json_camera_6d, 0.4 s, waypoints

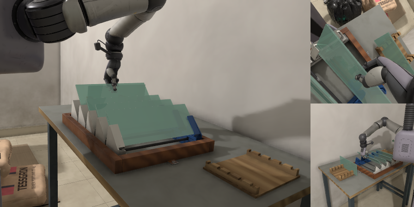R -155 -53 1002, 33 86 -38, -49 50 71, 0, tips 13 33 103, 20 44 105, 5 44 105, -9 36 47. Base. Camera 1113, 7 -97 -22
{"arm": {"position": [-0.155, -0.053, 1.002], "rotation": [-0.805, 0.041, -0.591, -0.495, 0.503, 0.709], "gripper": 0.000, "thumb": [0.013, 0.033, 0.103], "index": [0.020, 0.044, 0.105], "middle": [0.005, 0.044, 0.105], "ring": [-0.009, 0.036, 0.047]}, "base": [0.000, 0.000, 0.000]}

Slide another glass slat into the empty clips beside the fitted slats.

{"arm": {"position": [-0.144, -0.026, 0.988], "rotation": [-0.805, 0.041, -0.592, -0.495, 0.504, 0.708], "gripper": 0.000, "thumb": [0.019, 0.074, 0.071], "index": [0.013, 0.018, 0.088], "middle": [0.003, 0.020, 0.086], "ring": [-0.009, 0.036, 0.047]}, "base": [0.000, 0.000, 0.000]}
